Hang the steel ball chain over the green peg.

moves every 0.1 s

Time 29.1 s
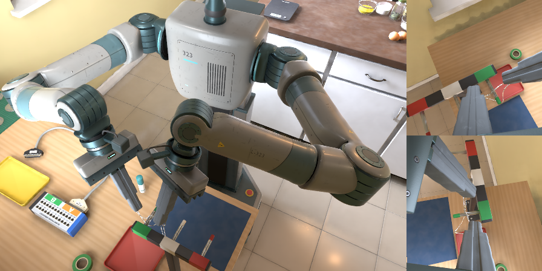C550 R463668334528591471427500431000e386643403 L476668326471591472430500572000e576632337

hold
hold
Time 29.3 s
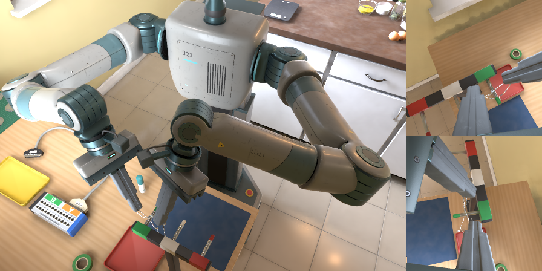C550 R463668334528591471427500431000e386643403 L476668326471591472430500572000e576632337

hold
hold
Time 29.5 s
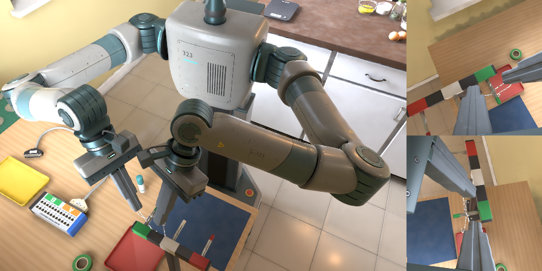C550 R463668334528591471427500431000e386643403 L476668326471591472430500572000e576632337

hold
hold
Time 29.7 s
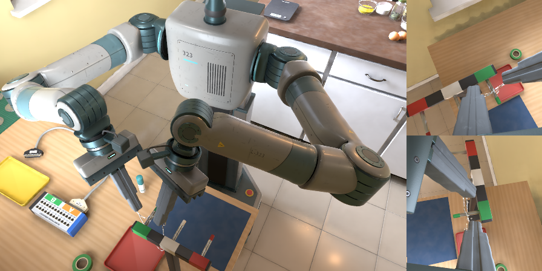C550 R463668334528591471427500431000e386643403 L476668326471591472430500572000e576632337

hold
hold
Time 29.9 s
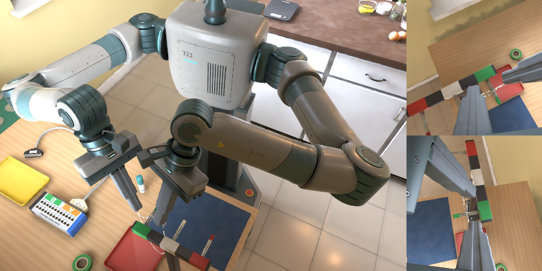C550 R463668334528591471427500431000e386643403 L476668326471591472430500572000e576632337

hold
hold
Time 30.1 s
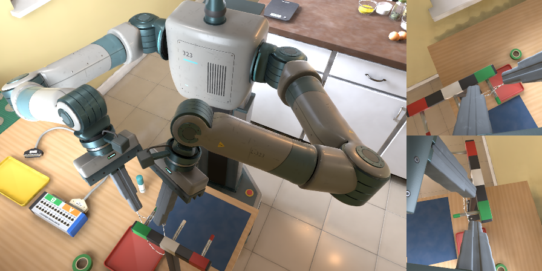C550 R463668334528591471427500431000e386643403 L476668326471591472430500572000e576632337

hold
hold
